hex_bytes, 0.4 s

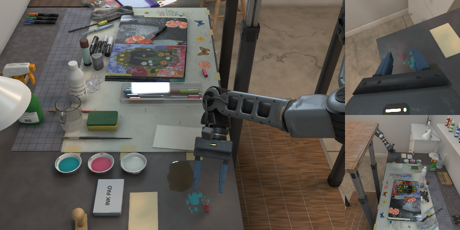R 96 825 633, -13 68 -72, -98 0 18, 54. Camera 1643, 0 67 74, 100 0 0

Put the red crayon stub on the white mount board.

7AB7F68E08158078046CF
